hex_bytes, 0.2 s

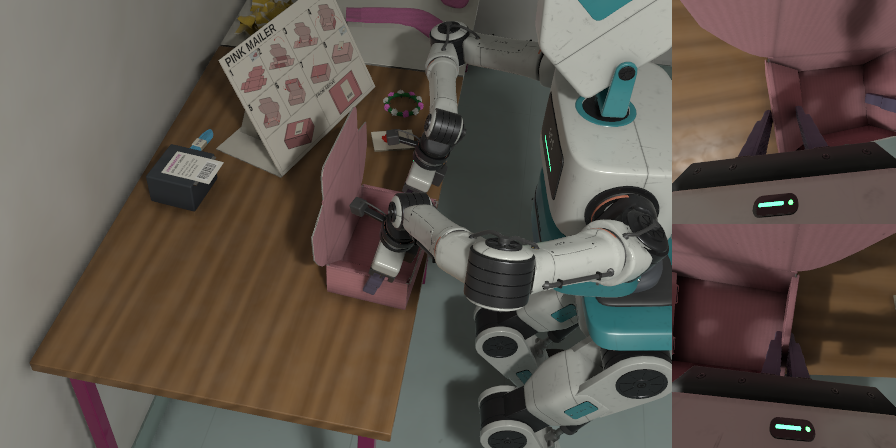R 141 1223 1278, -26 96 9, 30 -1 95, 9. L 74 1189 1061, -20 94 28, 30 -21 93, 44. Base. Camera 1247, 0 70 71, 100 0 0

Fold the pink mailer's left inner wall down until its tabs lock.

800800800800800800F4E7E67F284D9327FC852BCA800800800
